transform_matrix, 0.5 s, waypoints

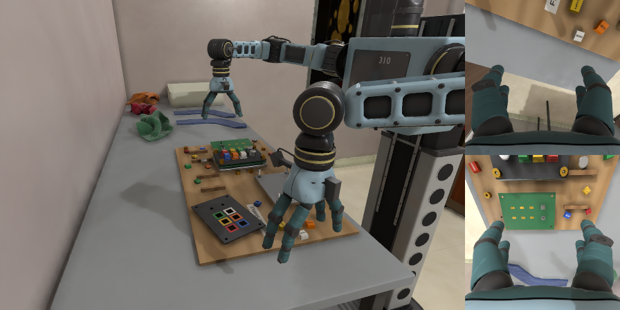R 468 -322 151, -1 0 -100, 100 -1 -1, 112, tips 19 -66 131, 19 66 131, -19 66 131, -19 -66 131. L 472 298 93, 0 0 -100, -95 -31 0, 112, tips 19 66 131, 19 -66 131, -19 -66 131, -19 66 131. Base. Camera 693 629 403, -25 -89 -39, -96 27 0
right matrix: 0.011 1.000 -0.005 0.468 1.000 -0.011 0.000 -0.322 0.000 -0.005 -1.000 0.151; gripper: 0.112; thumb: 0.019 -0.066 0.131; index: 0.019 0.066 0.131; middle: -0.019 0.066 0.131; ring: -0.019 -0.066 0.131
left matrix: 0.306 -0.952 -0.002 0.472 -0.952 -0.306 -0.001 0.298 0.001 0.002 -1.000 0.093; gripper: 0.112; thumb: 0.019 0.066 0.131; index: 0.019 -0.066 0.131; middle: -0.019 -0.066 0.131; ring: -0.019 0.066 0.131
base: 0.000 0.000 0.000

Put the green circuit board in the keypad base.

right matrix: 0.012 1.000 -0.006 0.468 1.000 -0.012 0.000 -0.322 0.000 -0.006 -1.000 0.086; gripper: 0.072; thumb: 0.019 -0.042 0.131; index: 0.019 0.043 0.131; middle: -0.019 0.043 0.131; ring: -0.019 -0.043 0.131
left matrix: 0.310 -0.951 -0.002 0.472 -0.951 -0.310 -0.001 0.298 0.000 0.002 -1.000 0.093
